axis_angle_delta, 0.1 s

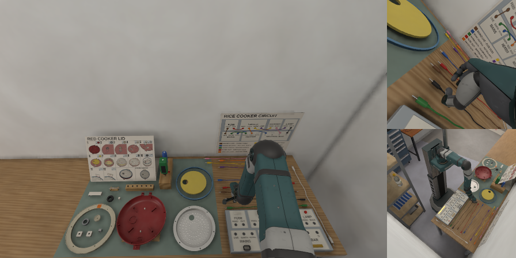R 565 5 45, 0 -8 -100, 99 10 -1, 12, tips 18 28 106, 18 66 107, 6 44 75. Base. Camera 23 181 1026, 74 8 -66, 10 -99 0

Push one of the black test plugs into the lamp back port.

position: -0.2 1.4 -2.5; rotation: 0.44 0.05 0.90 1.1; gripper: 1.2; thumb: 0.0 0.0 0.1; index: 0.0 0.0 0.0; middle: 0.0 0.0 0.0
base: 0.0 0.0 0.0
